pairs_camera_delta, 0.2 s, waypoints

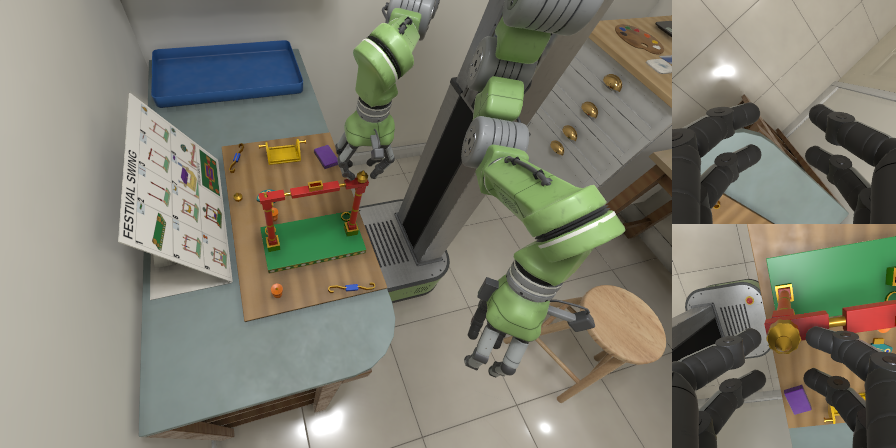R 56 -122 740, -7 54 84, -99 8 -13, 32, tips 18 -24 147, 18 24 147, -18 23 147, -18 -23 146. L 234 199 536, -13 79 60, -39 52 -76, 36, tips 18 26 147, 18 -26 146, -18 -26 146, -18 26 146. Base. Camera 813, 8 -54 -84

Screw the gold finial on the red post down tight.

R: position x=-8 y=+2 z=-2 rotation rx=+1.9 ry=-15.3 rz=-23.3 thumb thumb_x=+0 thumb_y=+0 thumb_z=+0 index index_x=+0 index_y=+0 index_z=+0 middle middle_x=+0 middle_y=+0 middle_z=+0 ring ring_x=+0 ring_y=+0 ring_z=+0 | L: position x=+0 y=+0 z=+0 grip=+1 thumb thumb_x=+0 thumb_y=+0 thumb_z=+0 index index_x=+0 index_y=-1 index_z=+0 middle middle_x=+0 middle_y=+0 middle_z=+0 ring ring_x=+0 ring_y=+0 ring_z=+0 | base forward=+0 left=+0 turn_left=+0.0
